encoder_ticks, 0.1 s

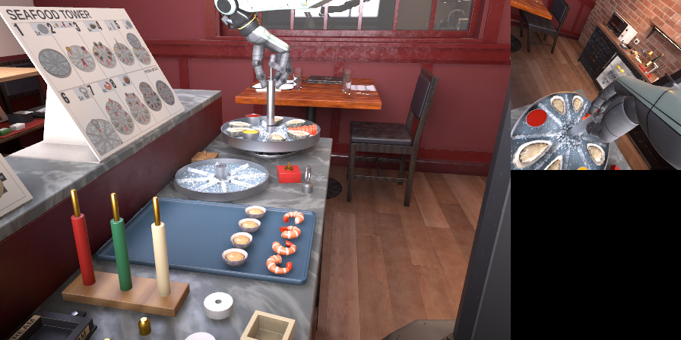R joints 60 59 28 -29 -111 127, 304 -607 212, -1 0 -100, -98 20 1, 17, tips 19 36 148, 31 71 150, 8 74 150, -13 52 67. Torso joints 782. Base. Camera 959 430 404, -47 -81 -36, -86 50 0
2733,2717,2362,1715,791,3495,17,19,36,148,31,71,150,8,74,150,-13,52,67,782,0,0,2048

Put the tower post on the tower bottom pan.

2734,2716,2364,1715,792,3492,21,19,34,148,31,73,149,8,76,150,-14,51,67,782,0,0,2048
